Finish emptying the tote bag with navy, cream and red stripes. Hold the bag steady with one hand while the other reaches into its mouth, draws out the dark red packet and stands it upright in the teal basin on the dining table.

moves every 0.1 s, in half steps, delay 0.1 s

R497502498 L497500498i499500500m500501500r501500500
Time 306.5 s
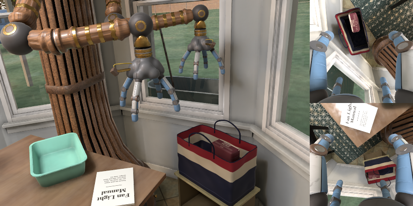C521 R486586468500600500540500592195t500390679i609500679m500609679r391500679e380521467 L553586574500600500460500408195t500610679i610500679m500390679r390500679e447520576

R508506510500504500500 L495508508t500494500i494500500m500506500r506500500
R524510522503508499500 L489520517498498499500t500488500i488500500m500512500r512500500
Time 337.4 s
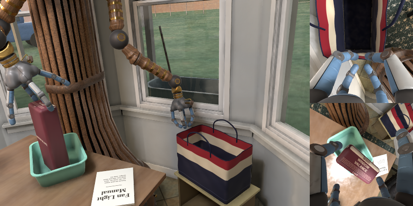C521 R380580488527593523566500425163t500409680i628500671m500592679r372500671e311511559 L533679613516596479484481403039t500530678i527500678m500471677r471500678e444543613

R497424498t500489499i514500489m500509500r486500489 L499464497e493496493
R498440499t500499500i510500492r490500492 Lm500500501
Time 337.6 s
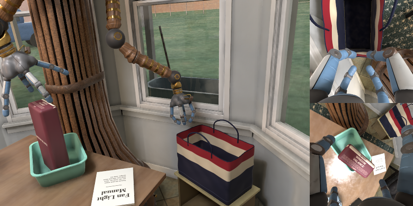C521 R379570488527593523566500425193t500393679i638500664m501606678r362500664e310509559 L532673613516597479484482403050t500534678i534500679m500465678r465500678e440541609

R498468499 L501500498
R498492496t500503500i503500498r497500498
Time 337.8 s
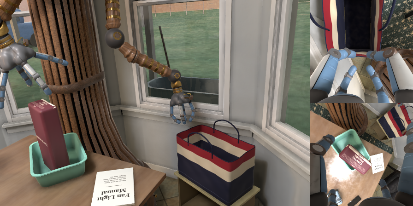C521 R379564488527593523566499425193t500393679i644500659m501606679r356500659e308508558 L532672612515597479484481403050t500535678i535500679m500465679r465500678e439540608

hold
hold
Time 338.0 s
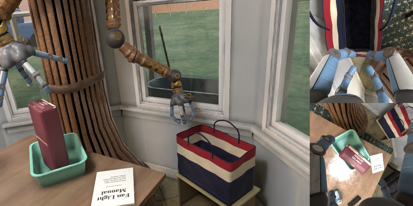C521 R380564488527593523566500425192t500394679i646500658m501606679r354500658e308508558 L532672613515597479484482403050t500535678i535500679m500465679r465500678e440540608

R497504498
hold
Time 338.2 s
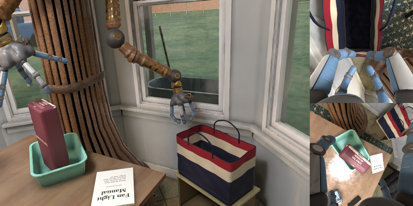C521 R379564488527593524566500425191t500395679i646500658m501606679r354500658e308508557 L532672612515597479484482403050t500535678i535500679m500465679r465500678e440540608

R497504498
hold
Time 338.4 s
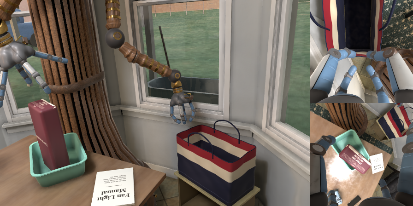C521 R379564488527593524566500425191t500395679i646500658m501605679r354500658e308508558 L532672612515597479484482403050t500535678i535500679m500465679r465500678e440540608

hold
R498504496
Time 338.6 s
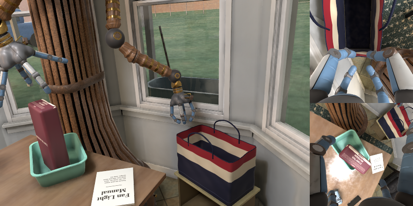C521 R379564488527593524566500425191t500395679i646500658m501605679r354500658e308508558 L532672613515597479484482403050t500535678i535500679m500465679r465500678e440540608

hold
hold
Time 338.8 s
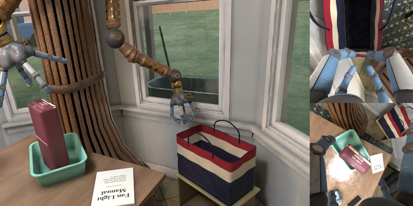C521 R379564488527593524566500425191t500395679i646500658m501605679r354500658e308508557 L532672613515597479484482403050t500535678i535500679m500465679r465500678e440540608

done
